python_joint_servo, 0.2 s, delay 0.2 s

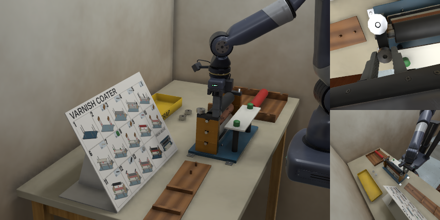R joints -23 21 99 0 60 -162, 405 148 161, 0 0 -100, 9 -100 0, 27. Torso joints 475. Base. Camera 14 1480 705, 37 -85 -37, -92 -40 2
arm.servo_j([-0.401, 0.360, 1.736, 0.004, 1.048, -2.832])
arm.gripper.move(0.027)
torso.move(0.475)
base.move(0.000, 0.000, 0.000)

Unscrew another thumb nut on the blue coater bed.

arm.servo_j([-0.399, 0.357, 1.741, 0.005, 1.038, -2.879])
arm.gripper.move(0.000)
